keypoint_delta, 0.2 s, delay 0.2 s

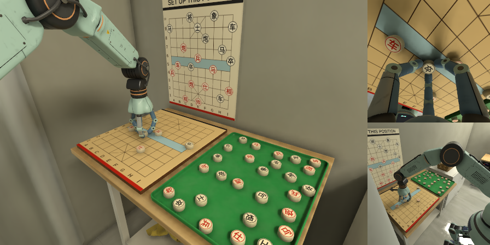R -173 383 731, -1 100 0, 86 1 -52, 27, tips 0 -22 146, 19 10 146, -19 10 147. Base. Camera 413, -2 43 90, 100 4 0

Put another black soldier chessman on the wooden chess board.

R500492500478500513522500487t500489500i511506500m489507500
